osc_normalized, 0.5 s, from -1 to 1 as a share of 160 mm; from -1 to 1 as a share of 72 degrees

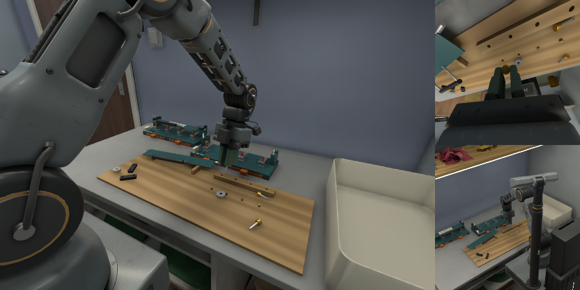R 476 -81 100, -25 7 -97, -27 -96 0, 14. Base. Camera 11 -287 377, 81 42 -41, 46 -89 1

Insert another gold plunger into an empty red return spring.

[0.456, 0.269, -0.002, -0.058, -0.272, 0.085, 0.80, 0.000, 0.000, 0.000]
